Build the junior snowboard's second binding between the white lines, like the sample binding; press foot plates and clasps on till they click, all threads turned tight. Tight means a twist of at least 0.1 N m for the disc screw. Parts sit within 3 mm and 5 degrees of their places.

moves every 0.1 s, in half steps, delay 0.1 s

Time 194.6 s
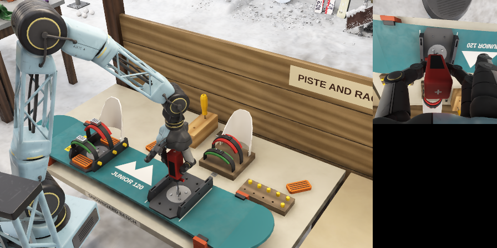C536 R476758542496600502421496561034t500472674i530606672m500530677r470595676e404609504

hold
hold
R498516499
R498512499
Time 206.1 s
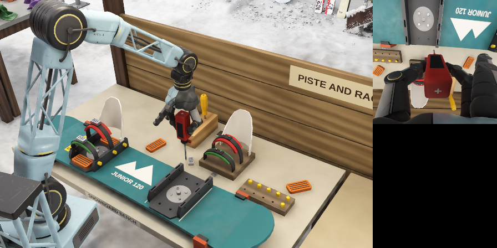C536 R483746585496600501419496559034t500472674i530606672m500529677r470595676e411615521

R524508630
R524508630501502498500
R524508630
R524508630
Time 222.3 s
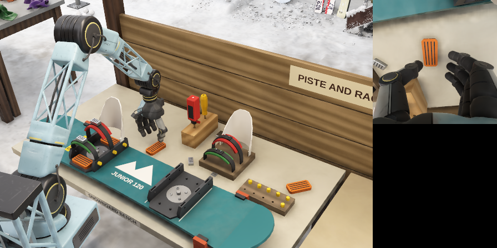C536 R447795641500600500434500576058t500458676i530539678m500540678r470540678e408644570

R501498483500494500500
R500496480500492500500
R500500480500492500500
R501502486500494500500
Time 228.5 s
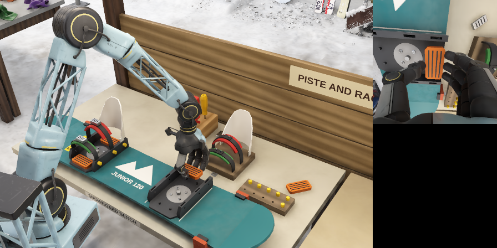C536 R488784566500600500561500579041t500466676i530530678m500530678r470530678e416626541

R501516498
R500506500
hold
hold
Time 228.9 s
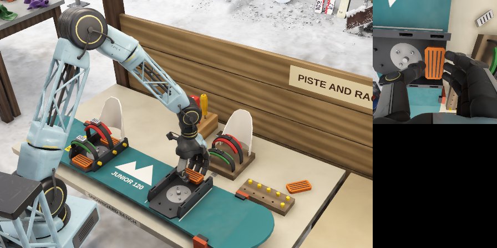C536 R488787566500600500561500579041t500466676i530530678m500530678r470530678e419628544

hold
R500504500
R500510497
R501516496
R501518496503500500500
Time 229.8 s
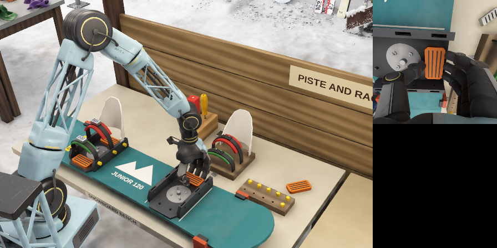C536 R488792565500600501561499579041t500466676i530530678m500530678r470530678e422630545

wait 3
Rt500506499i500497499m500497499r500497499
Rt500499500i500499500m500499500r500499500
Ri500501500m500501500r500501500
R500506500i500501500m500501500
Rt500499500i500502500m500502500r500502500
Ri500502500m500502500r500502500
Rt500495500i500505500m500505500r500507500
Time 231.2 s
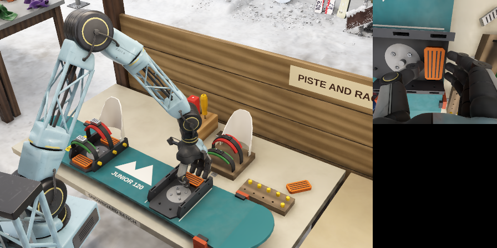C536 R488792565500600501561499579051t500462675i530537678m500536678r470538678e422631545

R498496499m500501500
R498488499500500500500
R498478499t500499500
R499478502t500504500i500496500m500496500r500497500
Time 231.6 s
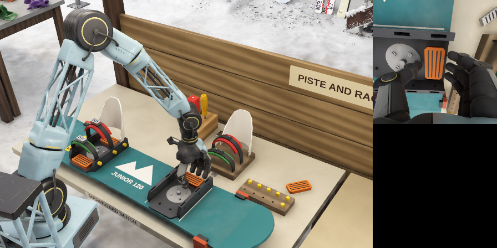C536 R488791565500600501561499579058t500456676i530538678m500537678r470538678e422630545

R499484502t500508500i500493500m500493500r500494500
R500492500497500500500t500511500i500490500m500490500r500490500
Rt500512500i500489500m500489500r500489500
Rt500512500i500488500m500488500r500489500
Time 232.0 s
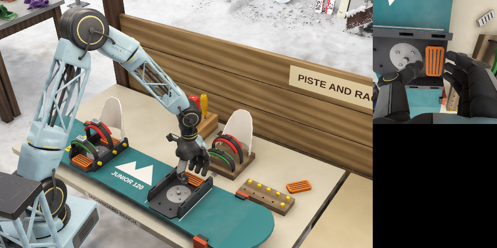C536 R488788565500600500561500579047t500461676i530532678m500531678r470533678e419628543

Rt500512500i500488500m500488500r500489500
Rt500512500i500495500m500495500r500491500
Rt500505500i500495500m500495500r500495500
Rt500505500r500496500
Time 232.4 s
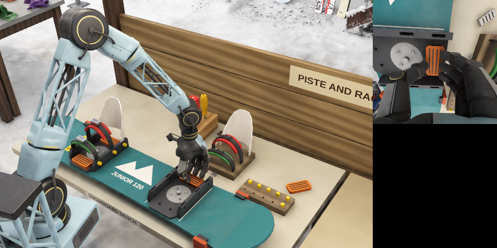C536 R488788565500600500561500579021t500474676i530519678m500519678r470520678e419629544

Rt500503499m500498500r500499500
Rt500510496i500495498m500495498r500495498
R499504502t500503500i500499500m500499500r500499500
R500510500t500505498i500497499m500497499r500498499
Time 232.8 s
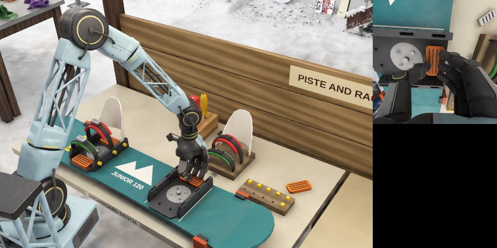C536 R488788565500600500561500579013t500480675i530517678m500516678r470517678e419629544

R500518500t500497502i500501501m500502501r500501501
R500526497t500499501r500501501
R498534499500500500500t500497501i500502501r500502501
R498538499t500501500i500500501m500500501r500501500
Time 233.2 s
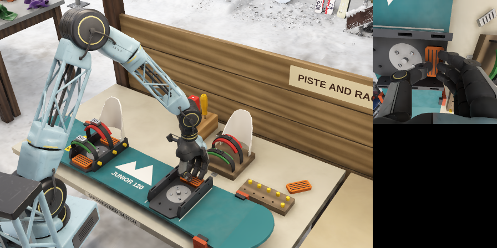C536 R488789565500600500561500579008t500483674i530515677m500514677r470515677e420629544

R498540499t500504499i500498500m500498500r500499500
Rt500509497i500496499m500496499r500497499
Rt500514495i500494498m500494498r500494498
Rt500515495i500493498m500493498
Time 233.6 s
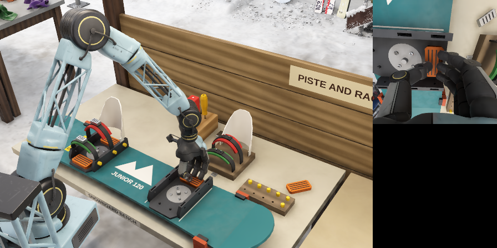C536 R488789565500600501561499579006t500484673i530514676m500513676r470514676e421629544

Rt500512496r500495499
R495530491t500505499i500498501m500499501r500499501
R493522492t500493502i500507503m500507503r500507503
R493504492t500480505i500517504m500516504r500517504
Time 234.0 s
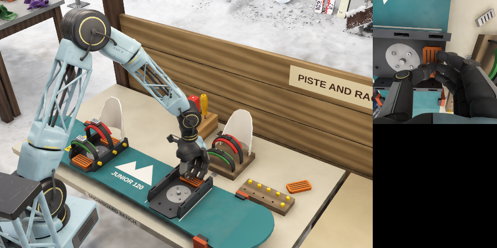C536 R488790566501600501561498579000t500492671i530511674m500511674r470511674e421630544

R495480494t500476505i500520504m500520504r500520504
R500458497t500477504i500520503m500520503r500520503
R501446498t500487502i500510501m500511501r500510501
R498454499t500494500i500503500m500503500r500503500
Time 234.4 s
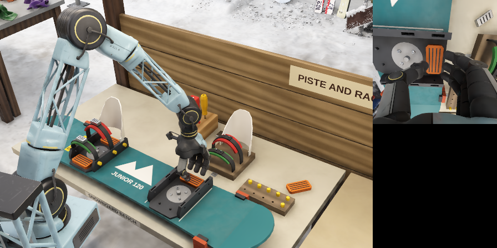C536 R488785565500600500561500579037t500470676i530530678m500530678r470530678e418627542

R499476502t500499500r500499500
R502492501i500499500
Rm500499500
Ri500499500
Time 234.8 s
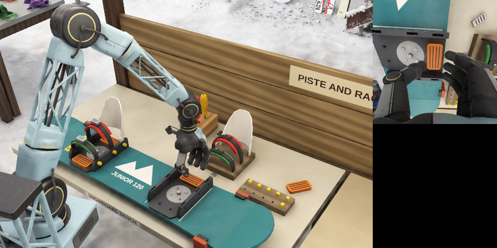C536 R488780565500600500561500579041t500467676i530531678m500531678r470531678e415625540

R500500500
hold
R506498499500498500500t500496500i500504500m500504500r500504500
R518498499500496500500t500493500i500507500m500507500r500507500
R538496499500490500500t500492500i500508500m500508500r500508500
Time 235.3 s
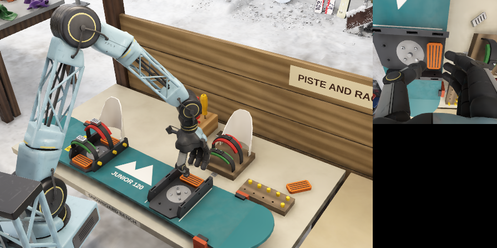C536 R489779565500600500561500580043t500466676i530532678m500532678r470532678e415625540

R564494499500484500500i500506500r500506500e534520509
R591494500500478500500t500496500
R614500500500472500500
R630506499500470500500
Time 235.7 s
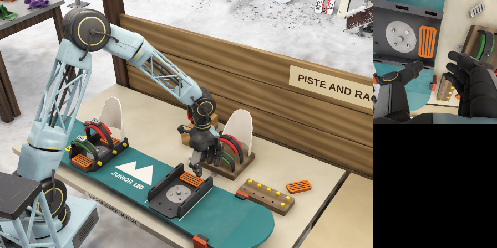C536 R500778565500600500552500585056t500459676i530539678m500539678r470539678e422628541

R632512499502468501500
R631518500503468500500
R632524499501468498500
R632526499501468498500e591574500
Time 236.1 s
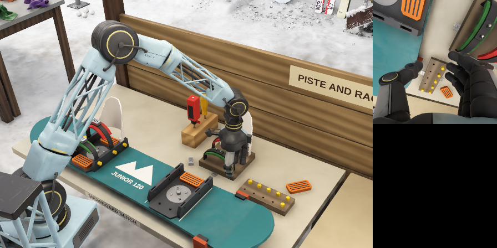C536 R530781565499600500529501596057t500459676i530539678m500539678r470539678e440639542

R634526500501466498500e589580496
R632526499501466498500e590586489
R632526499501468498500e589594483
R630526499502470497500e585598482
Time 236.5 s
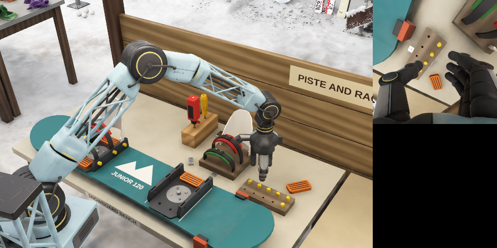C536 R557786565499600499506501600057t500459676i530539678m500539678r470539678e459656541

R624524500502470497500
R611524500502472497500
R596524501501476498500
R574522502501482498500
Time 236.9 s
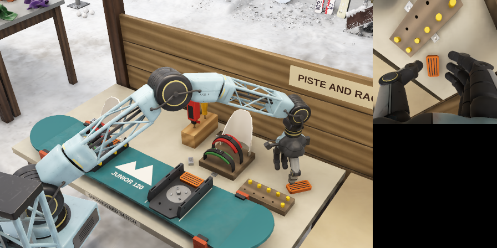C536 R581791565499600500486500599057t500459676i530539678m500539678r470539678e476677537

R550518501501488498500
R527512501
R512508501
R503506502501498498500
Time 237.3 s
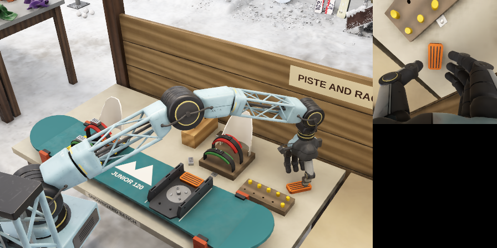C536 R591794565499600500478500598057t500459676i530539678m500539678r470539678e485693534

hold
hold
hold
hold
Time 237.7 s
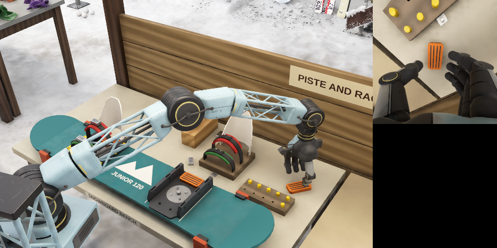C536 R591795565499600500477500597057t500459676i530539678m500539678r470539678e485694534

R497506500
R497516500
R497530500
R497540500
R497542500
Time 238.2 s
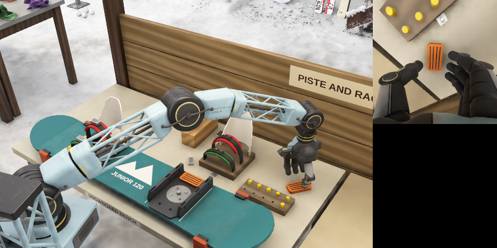C536 R591798565500600500477500597057t500459676i530539678m500539678r470539678e485695534

R498538499
R498530499
R498522499
R500514500
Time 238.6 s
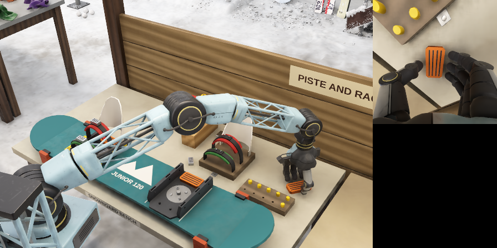C536 R590806565499600500477500597057t500459676i530539678m500539678r470539678e486698534

R500508500
hold
R500506500m500501500
hold
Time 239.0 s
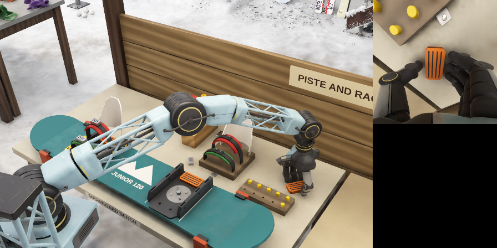C536 R590807565500600501477499597057t500459676i530539678m500539678r470539678e486699534

Rt500503500i500496500m500497500r500497500
Rt500505500i500495500m500495500r500495500
hold
Rt500505500i500495500m500495500r500495500
Rt500505500i500495500m500495500r500495500
Rt500505500i500495500m500495500
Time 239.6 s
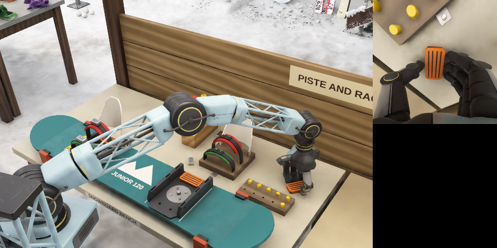C536 R590807565500600501477499597050t500462676i530535678m500535678r470535678e486699534

Rt500505500i500495500m500495500r500495500
Rt500505500i500495500m500495500r500496500
Rt500500499i500499500m500501500r500496500
Rt500503500i500499500m500499500r500499500
Rt500507498i500497499m500497499r500498499
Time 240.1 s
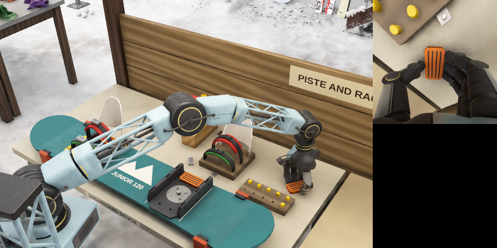C536 R590807565500600500477500597043t500464676i530530678m500531678r470531678e486699534

Rt500512497i500495499m500495499r500496499
Rt500513497i500494499m500494499r500495499
hold
R498506499i500494498r500495499
Rm500494498
hold
R498504499
R498500499
R494488498
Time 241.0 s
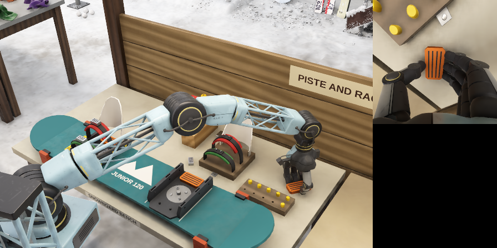C536 R590807565500600500477500597041t500466676i530530678m500530678r470531678e486699534

R490470497500502500500
R476446494500506500500
R457432490500508500500
R434430484500512500500e444388520
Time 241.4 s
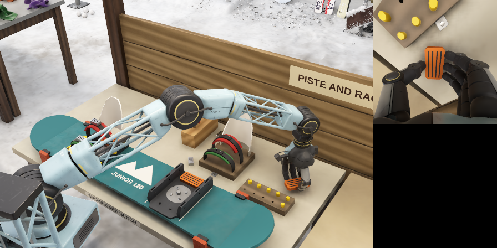C536 R588802565500600500479500598041t500466676i530530678m500530678r470531678e484692534

R415434479500516500500
R400444478499520502500
R388456474499524502500
R381464471499526502500
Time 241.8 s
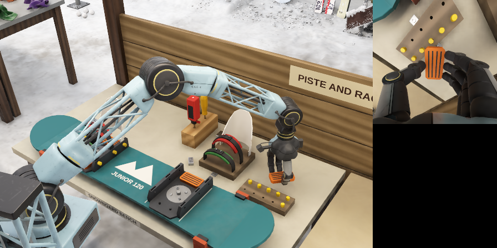C536 R570788560501600501492499600041t500466676i530530678m500530678r470531678e471668537

R372468472499526502500
R369468470499526502500
R368470468499526502500e411414497
R369470470499526502500e410422496
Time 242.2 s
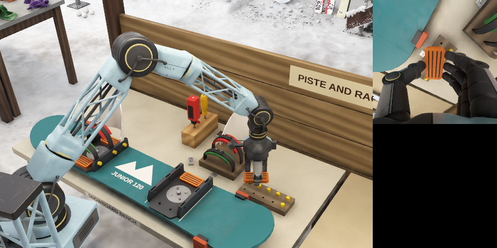C536 R544782554501600501510499599041t500466676i530530678m500530678r470531678e454647536

R369472470498526503500
R369474470499526504500
R369478470500526503500
R368482468499526502500
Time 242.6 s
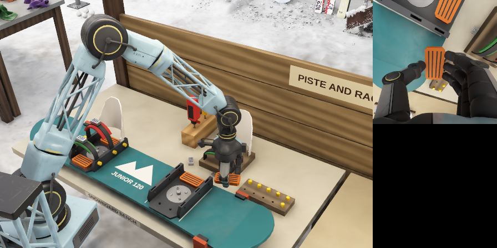C536 R517776547501600501528499596041t500466676i530530678m500530678r470531678e435631533

R366488470499526502500
R368494468499528502500
R369502470499528502500
R374510470499526502500
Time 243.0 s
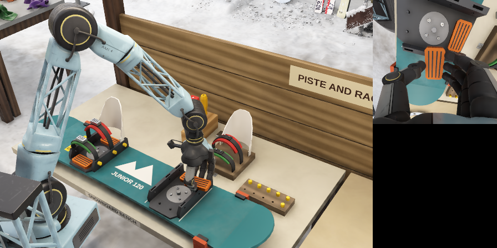C536 R490774540501600501546498589041t500466676i530530678m500530678r470531678e417619526

R386524475499522502500
R404538477499518502500
R429548483500514503500e496504515
R453546489500510503500e511510521
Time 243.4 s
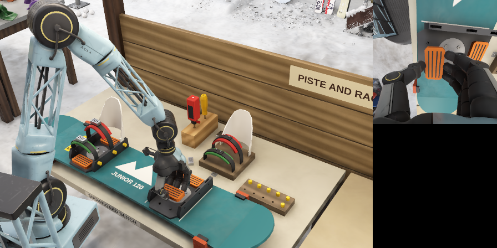C536 R470779536501600501558498582041t500466676i530530678m500530678r470531678e407614520

R474536495e518512519
R490526497499502502500e519510512
R498514499
R500506500
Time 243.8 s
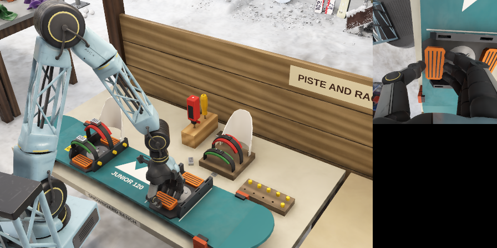C536 R464787534500600501562499579041t500466676i530530678m500530678r470531678e409616524

hold
hold
R500504500
R500508497
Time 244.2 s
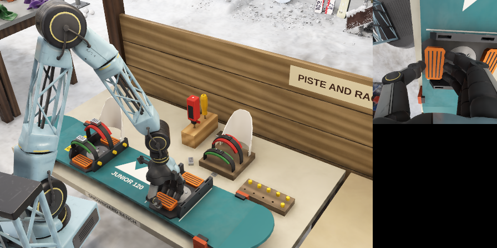C536 R464788534500600501562499579041t500466676i530530678m500530678r470531678e410616524

R500514497499500502500
R500516497
R500516497
R500514497
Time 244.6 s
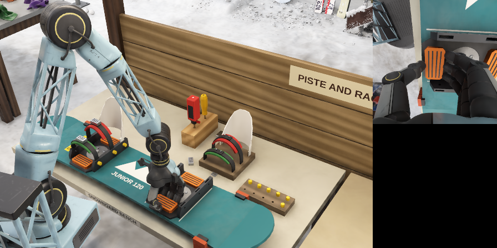C536 R463791534499600500562500579041t500466676i530530678m500530678r470531678e413618526

R500512500
hold
R500504500
hold
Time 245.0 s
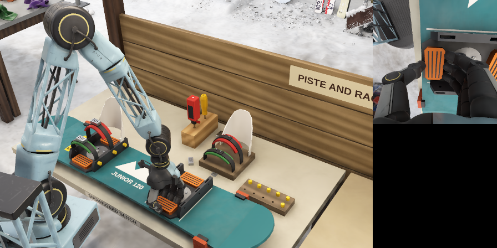C536 R463792533500600500562500579041t500466676i530530678m500530677r470530677e415619527

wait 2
Rt500506499i500497500m500497500r500497500
R500504500498500499500t500499500i500499500m500499500r500499500
Ri500501500m500501500r500501500
Rt500499500
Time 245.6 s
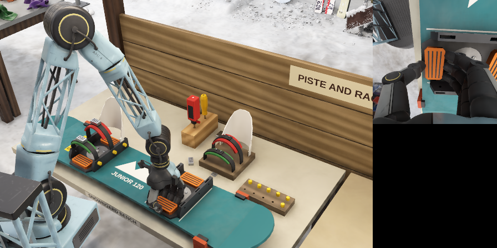C536 R463792533500600500562500579042t500465676i530530678m500530678r470531678e415619527

Ri500502500m500502500r500502500
Rt500499500i500502500r500502500
Rt500496500i500506500m500505500r500505500
Rm500506500r500506500
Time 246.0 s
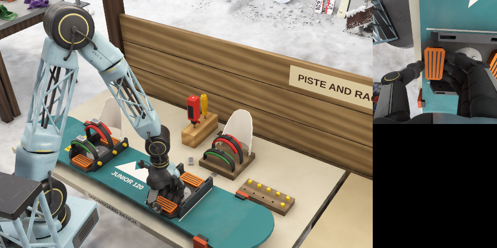C536 R463792533500600500562500579045t500463676i530531677m500531677r470532677e414619527

Ri500506501r500506501
Rt500499500i500505501m500505501r500505501
R502500501i500505501r500505501
R502494501
